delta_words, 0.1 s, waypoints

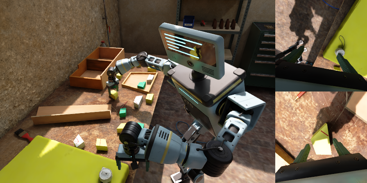R -253 955 1404, 0 100 0, -73 0 -68, 76. L -43 723 475, 0 100 -1, -100 0 8, 110. Base. Camera 1007, -2 56 83, 100 3 0

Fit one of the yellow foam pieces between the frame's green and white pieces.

R right 1 down 2 near 1 tipaway 0 L right 0 tipaway 1 B500500500
